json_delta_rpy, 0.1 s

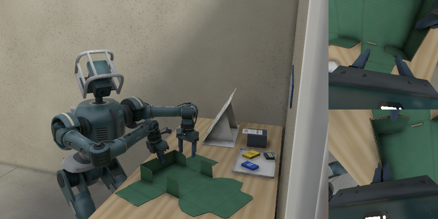R 361 128 50, 5 32 -95, 100 -1 5, 3. L 443 223 87, 0 -1 -100, -100 -1 0, 72. Base. Camera 1428 -951 768, -67 69 -28, 72 70 -1

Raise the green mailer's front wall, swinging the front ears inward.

{"right": {"grip": 0.00}, "left": {"position": {"x": 1.8, "y": -0.3, "z": 7.0}, "grip": 0.87}}
